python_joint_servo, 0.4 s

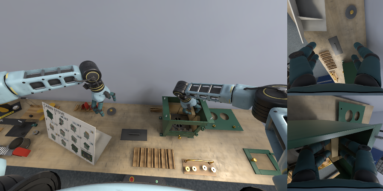R joints 86 32 -116 83 -110 89 -33, 505 -287 217, 0 -55 -83, 1 -83 55, 24, tips 19 -20 130, 19 20 130, -19 20 130, -19 -20 130. L joints 99 58 -107 113 -89 80 34, 438 229 320, -1 1 -100, 94 -35 -1, 91, tips 18 53 131, 19 -54 131, -19 -54 131, -19 54 131. Torso joints 849. Base. Camera 132 6 785, 64 4 -77, 6 -100 0
right.servo_j([1.499, 0.553, -2.028, 1.448, -1.925, 1.554, -0.576])
right.gripper.move(0.024)
right.move_thumb(0.019, -0.020, 0.130)
right.move_index(0.019, 0.020, 0.130)
right.move_middle(-0.019, 0.020, 0.130)
right.move_ring(-0.019, -0.020, 0.130)
left.servo_j([1.727, 1.009, -1.864, 1.972, -1.559, 1.400, 0.596])
left.gripper.move(0.091)
left.move_thumb(0.018, 0.053, 0.131)
left.move_index(0.019, -0.054, 0.131)
left.move_middle(-0.019, -0.054, 0.131)
left.move_ring(-0.019, 0.054, 0.131)
torso.move(0.849)
base.move(0.000, 0.000, 0.000)

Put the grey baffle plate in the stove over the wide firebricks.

right.servo_j([1.525, 0.492, -2.059, 1.435, -1.944, 1.667, -0.536])
right.gripper.move(0.027)
right.move_thumb(0.019, -0.021, 0.131)
right.move_index(0.019, 0.021, 0.131)
right.move_middle(-0.019, 0.021, 0.131)
right.move_ring(-0.019, -0.022, 0.131)
left.servo_j([1.544, 0.788, -1.996, 1.952, -1.766, 1.165, 0.272])
left.gripper.move(0.092)
left.move_thumb(0.018, 0.054, 0.131)
torso.move(0.848)
